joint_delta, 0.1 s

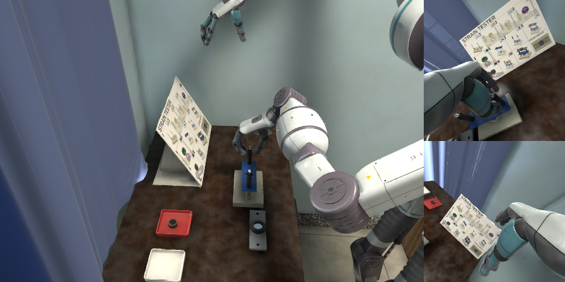R joints -4 146 -36 109 33 17 101, 529 -626 469, 0 0 -100, 100 0 0, 119, tips 21 -14 152, 30 130 154, 6 130 155. L joints 64 -3 -90 96 17 -90 82, 486 -339 147, 2 -1 -100, -97 24 -2, 30, tips 21 -33 153, 34 -83 154, 9 -83 155. Torso joints 560. Base. Camera 786 710 976, -12 -80 -59, -99 16 -2

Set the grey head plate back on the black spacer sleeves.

R498500501500500499500500 L520500524530526464490501t500501501i500499500m500499500 B500500500
